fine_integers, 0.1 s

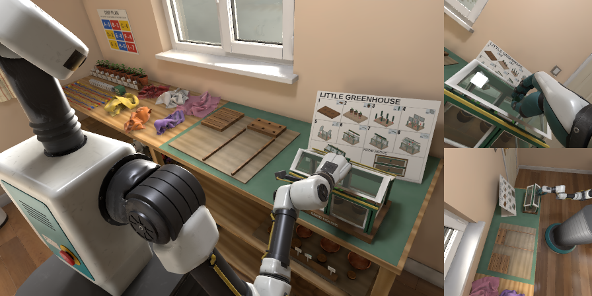R 524 -351 957, 62 -10 -78, 77 -13 63, 6, tips 15 36 124, 24 56 125, 6 58 125, -10 43 56, -22 42 51. Base. Camera -178 -453 1555, 66 48 -58, 51 -85 -13
52353,-35068,95666,19543,16582,5849,556,1516,3650,12385,2358,5607,12506,564,5805,12462,-1026,4279,5591,-2192,4166,5080,0,0,0

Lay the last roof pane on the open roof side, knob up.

52376,-35084,95512,19662,16431,5861,0,1569,4853,11985,2277,5003,12267,551,5173,12185,-1063,4231,5567,-2149,4165,5069,-10,-10,-3
